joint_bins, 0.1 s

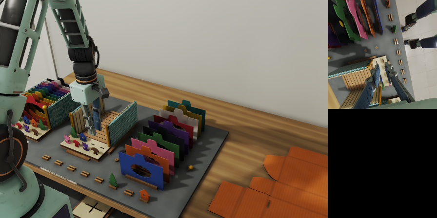R joints 0 32 18 119 -18 32 121, 440 106 952, 1 0 -100, -100 1 -1, 20. Torso joints 446. Base. Camera -228 -503 1620, 73 38 -56, 46 -89 0

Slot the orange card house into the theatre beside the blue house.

139 122 129 135 129 126 118 37 128 128 128 128
